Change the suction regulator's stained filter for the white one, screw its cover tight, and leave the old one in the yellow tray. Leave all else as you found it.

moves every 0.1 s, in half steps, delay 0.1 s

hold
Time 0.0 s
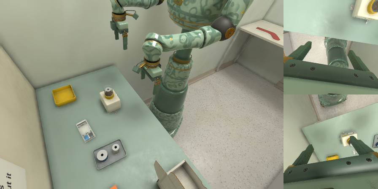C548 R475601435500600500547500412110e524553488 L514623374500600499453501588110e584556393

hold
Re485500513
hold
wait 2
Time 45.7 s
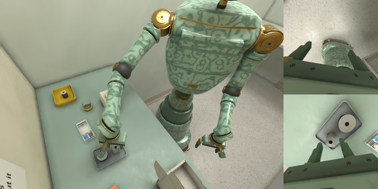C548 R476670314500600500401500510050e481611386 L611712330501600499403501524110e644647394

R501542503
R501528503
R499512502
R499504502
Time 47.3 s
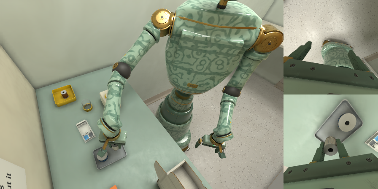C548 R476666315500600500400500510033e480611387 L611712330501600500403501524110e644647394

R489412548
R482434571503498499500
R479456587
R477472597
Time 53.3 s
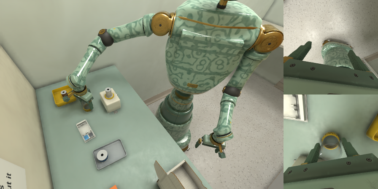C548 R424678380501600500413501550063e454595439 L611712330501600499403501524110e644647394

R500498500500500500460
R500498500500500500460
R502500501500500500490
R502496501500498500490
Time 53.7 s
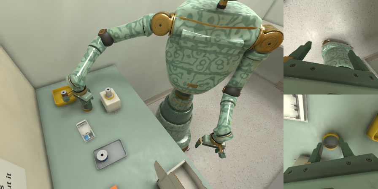C548 R424678380501600500413501550050e454595439 L611712330501600500403501524110e644647394

R499474502500492500490
R499450502500484500500
R504424502500480500500
R508406502500478500500
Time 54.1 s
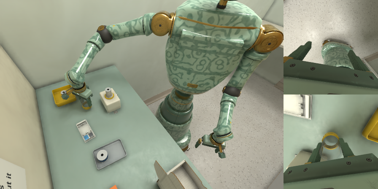C548 R424670380500600500409500542050e453591440 L611712330501600500403501524110e644647394

R517398506500478500500
R529400509501478498500
R550412512501478498500
R569424517501480498500e510388520
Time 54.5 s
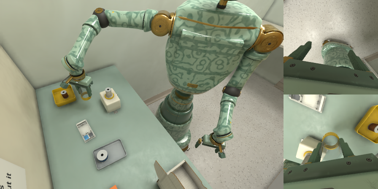C548 R429649381499600500404499526050e451572445 L611712330501600500403501524110e644647394

R582438523501480498500
R589448526499480497500
R592466525499480497500
R588484524501478498500
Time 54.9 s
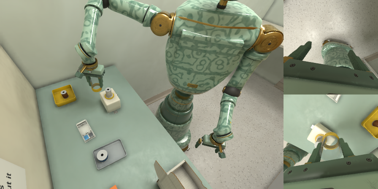C548 R447636386499600500401499511050e454550449 L611712330501600500403501524110e644647394

R562508518501478498500
R533524509501480498500
R514518502
R504506502
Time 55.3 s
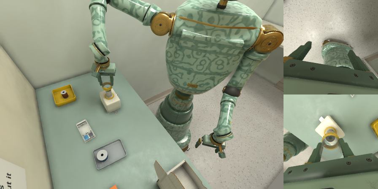C548 R458638389500600501400500495050e456546451 L611712330501600499403501524110e644647394

hold
hold
R500522500500496500500
R500546500500494500500
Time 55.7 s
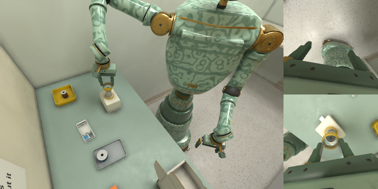C548 R458639389500600500400500495050e456546450 L611712330501600499403501524110e644647394

R501556498500494500500
R502554501500492500500
R502544501498492499500
R502530501498494499500
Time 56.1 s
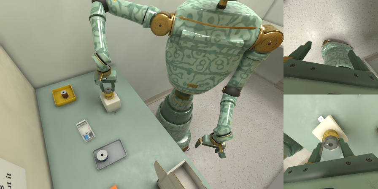C548 R458651389500600501401501489050e453555448 L611712330501600500403501524110e644647394

R500514500
hold
hold
R500502500500546500500
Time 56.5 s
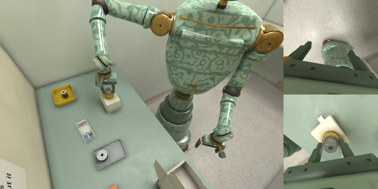C548 R458654389500600500401501488050e452558448 L611712330501600499403501524110e644647394

R500502500502594501500
R500502500502608501500
R502502501502610501500
R502502501502610501500
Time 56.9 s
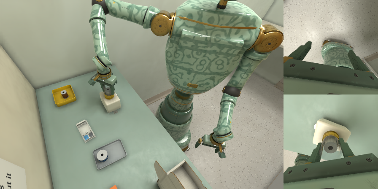C548 R458654389501600500414501550050e452557448 L611712330501600499403501524110e644647394

R502502501502612501500
R502502501502612501500
R502502501502612501500
R502502501502610501500
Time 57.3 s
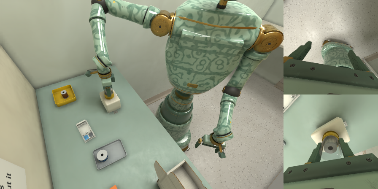C548 R458654389500600499480501598050e452556447 L611712330501600499403501524110e644647394

R502502501503610499500
R502502501503610499500
R502502501503612499500
R502502501503612499500
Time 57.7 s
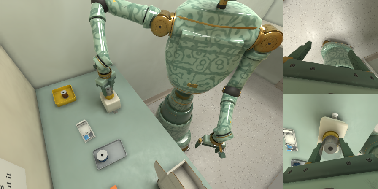C548 R458654389500600499559501581050e453555446 L611712330501600499403501524110e644647394

R502502501503610499500
R500502500503610499500e498506499
R500502500503612499500
R500502500503612499500
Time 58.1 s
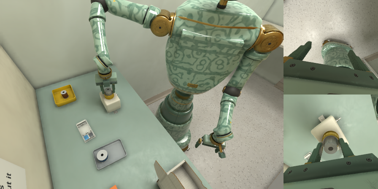C548 R458654389499600499599501510050e453554445 L611712330501600499403501524110e644647394

R500502500501610498500
R500502500501612498500
R500502500501612498500
R500502500501610498500
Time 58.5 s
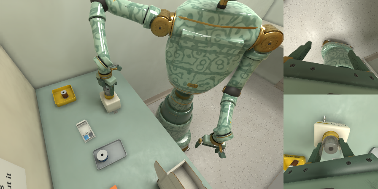C548 R458654389499600499574501433050e453553444 L611712330501600499403501524110e644647394

R500502500501610498500
R500502500501612498500
R500502500501612498500
R500502500501612498500e500498496
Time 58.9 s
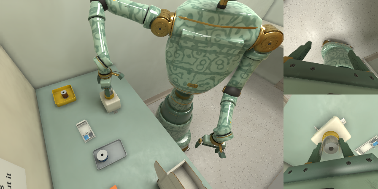C548 R458654389499600500500500400050e453551442 L611712330501600499403501524110e644647394

R500502500500604500500
R500502500500564500500
R500500500501522498500
hold
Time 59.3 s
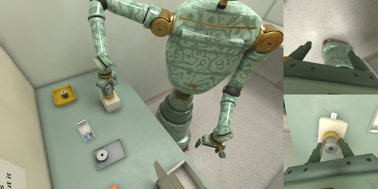C548 R458655389500600500444500417050e453550441 L611712330501600499403501524110e644647394

R500500500500502500500
hold
hold
R500500500500500500513
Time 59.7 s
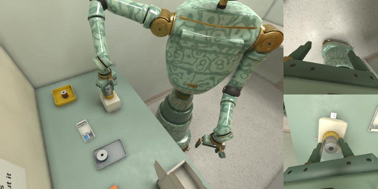C548 R459655389499600500443500418050e453550441 L611712330501600499403501524110e644647394

hold
hold
hold
R502500501500492500500
R500500500500454500500
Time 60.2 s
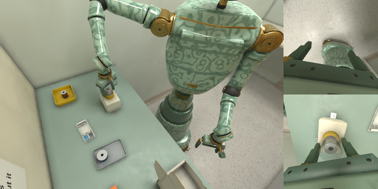C548 R458655389500600500443500418063e453550441 L611712330501600499403501524110e644647394

R500500500501412498500
R500498500501394498500
R500498500498392499500
R502500501498392499500
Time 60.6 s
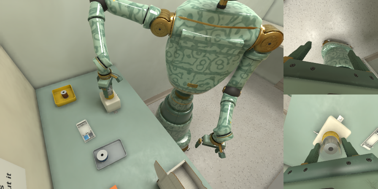C548 R458655389500600501495501400063e453552442 L611712330501600500403501524110e644647394

R502500501500390500500
R500498500500390500500
R500498500500392500500
R499500502500392500500
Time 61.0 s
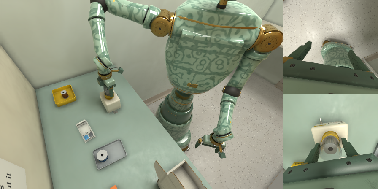C548 R458655389499600500571500430063e452553444 L611712330501600500403501524110e644647394

R501500503500390500500
R500498500500390500500
R500498500501392498500
R500500500501392498500
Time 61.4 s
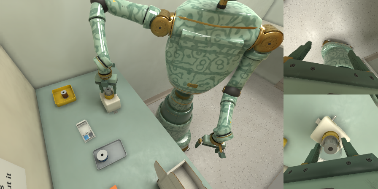C548 R458655389499600500600501506063e452554445 L611712330501600499403501524110e644647394

R500500500498390499500
R502500501498390499500
R502498501500390500500
R500498500500390500500
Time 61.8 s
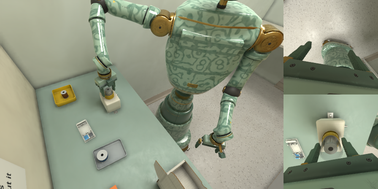C548 R458655389501600499563500578063e452555446 L611712330501600499403501524110e644647394

R500498500498390499500
R500500500498392499500
R502500501500392500500
R502498501500390500500
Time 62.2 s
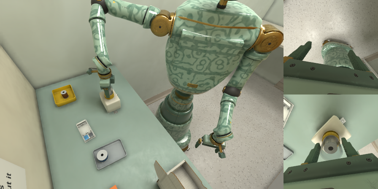C548 R458655389501600500484500599063e452556446 L611712330501600499403501524110e644647394

R500498500498390499500
R500500500498390499500
R500500500500392500500
R500498500500392500500
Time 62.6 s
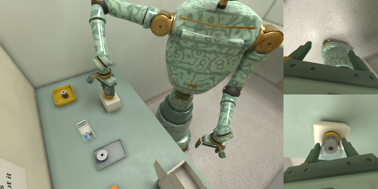C548 R459654389501600500416500554063e452557447 L611712330501600499403501524110e644647394

R500498500498398499500
R501500503498436499500
R499500502500478500500
hold
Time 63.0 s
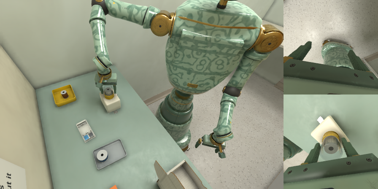C548 R459654389500600500401500488063e452558447 L611712330501600500403501524110e644647394

hold
R502498501500502500460
R502498501500500500460
R500498500500500500460
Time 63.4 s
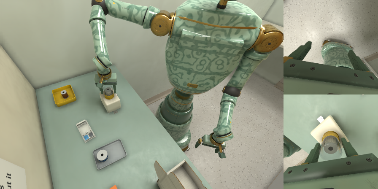C548 R458654389500600500401500488050e452558447 L611712330501600500403501524110e644647394

R500498500500500500490
R500498500500508500490
R500500500500546500490e500504504
R500500500500588500500
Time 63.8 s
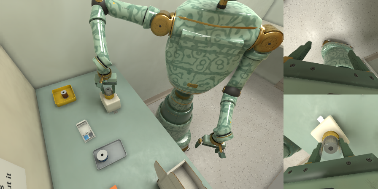C548 R458654389500600500401500490050e452558447 L611712330501600499403501524110e644647394

R500500500500606500500
R502500501502610501500
R502500501502610501500
R502500501502610501500
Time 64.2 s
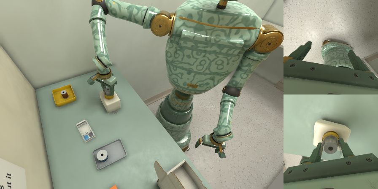C548 R458655389501600500420501560050e452557447 L611712330501600499403501524110e644647394

R502500501502608501500
R502500501502608501500
R502500501502610501500
R502500501502610501500
